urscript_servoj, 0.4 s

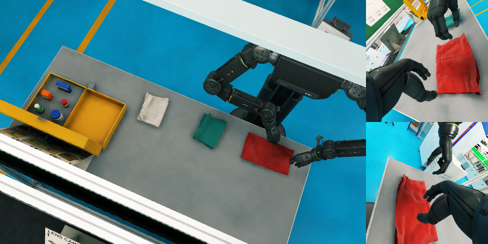R joints 23 34 -89 124 1 -60 40, 237 20 127, 0 0 -100, 56 83 0, 37, tips 12 14 104, 20 64 105, 5 64 105, -8 34 55, -18 33 50. L joints 43 69 -101 124 14 -25 37, 300 182 126, 0 0 -100, -58 81 0, 36, tips 13 -15 104, 20 -64 105, 6 -63 105, -9 -34 55, -18 -33 50. Torso joints 917. Base. Camera 1040 -245 1894, -36 -10 -93, -41 91 6
servoj([0.4040, 0.5967, -1.5551, 2.1704, 0.0188, -1.0553, 0.6894]) # right
rq_move(139) # right
set_thumb([0.012, 0.014, 0.104]) # right
set_index([0.020, 0.064, 0.105]) # right
set_middle([0.005, 0.064, 0.105]) # right
set_ring([-0.008, 0.034, 0.055]) # right
set_little([-0.018, 0.033, 0.050]) # right
servoj([0.7590, 1.2042, -1.7667, 2.1614, 0.2478, -0.4395, 0.6463]) # left
rq_move(141) # left
set_thumb([0.013, -0.015, 0.104]) # left
set_index([0.020, -0.064, 0.105]) # left
set_middle([0.006, -0.063, 0.105]) # left
set_ring([-0.009, -0.034, 0.055]) # left
set_little([-0.018, -0.033, 0.050]) # left
set_torso([0.917])
set_base([0.000, 0.000, 0.0000])

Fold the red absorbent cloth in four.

servoj([0.4834, 0.4607, -1.6169, 2.0488, 0.1298, -0.9932, 0.5684]) # right
rq_move(138) # right
set_thumb([0.013, 0.014, 0.104]) # right
set_little([-0.018, 0.033, 0.049]) # right
servoj([1.0232, 1.1086, -2.0256, 2.0433, 0.5480, -0.2740, 0.3094]) # left
set_index([0.020, -0.065, 0.105]) # left
set_ring([-0.009, -0.034, 0.054]) # left
set_little([-0.017, -0.033, 0.049]) # left
